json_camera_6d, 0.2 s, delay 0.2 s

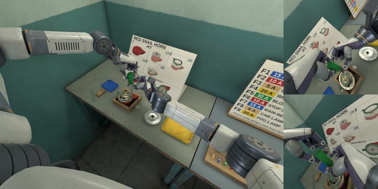R -50 -64 705, -87 -8 49, 41 -68 61, 23, tips 15 21 125, 15 73 125, 6 44 74, -10 40 66, -21 39 59. L -60 -95 676, 0 67 74, -86 38 -34, 11, tips 15 -28 124, 15 -64 126, 7 -45 63, -10 -43 56, -22 -41 51. Base. Head 24 48. Camera 645, 0 -67 -74
{"right": {"position": [-0.050, -0.064, 0.705], "rotation": [-0.283, -0.731, -0.621, 0.409, -0.678, 0.611], "gripper": 0.023, "thumb": [0.015, 0.021, 0.125], "index": [0.015, 0.073, 0.125], "middle": [0.006, 0.044, 0.074], "ring": [-0.010, 0.040, 0.066], "little": [-0.021, 0.039, 0.059]}, "left": {"position": [-0.060, -0.095, 0.676], "rotation": [0.509, 0.642, -0.574, -0.861, 0.377, -0.342], "gripper": 0.011, "thumb": [0.015, -0.028, 0.124], "index": [0.015, -0.064, 0.126], "middle": [0.007, -0.045, 0.063], "ring": [-0.010, -0.043, 0.056], "little": [-0.022, -0.041, 0.051]}, "base": [0.000, 0.000, 0.000], "head": [0.420, 0.838]}

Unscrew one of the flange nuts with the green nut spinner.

{"right": {"position": [-0.050, -0.064, 0.705], "rotation": [-0.283, -0.731, -0.621, 0.409, -0.678, 0.611], "gripper": 0.023, "thumb": [0.015, 0.021, 0.124], "index": [0.015, 0.074, 0.125], "middle": [0.006, 0.044, 0.073], "ring": [-0.010, 0.040, 0.066], "little": [-0.022, 0.039, 0.059]}, "left": {"position": [-0.060, -0.093, 0.675], "rotation": [0.899, 0.327, -0.291, -0.437, 0.667, -0.603], "gripper": 0.000, "thumb": [0.016, -0.042, 0.121], "index": [0.017, -0.051, 0.122], "middle": [0.007, -0.045, 0.063], "ring": [-0.010, -0.043, 0.056], "little": [-0.021, -0.040, 0.052]}, "base": [0.000, 0.000, 0.000], "head": [0.418, 0.837]}
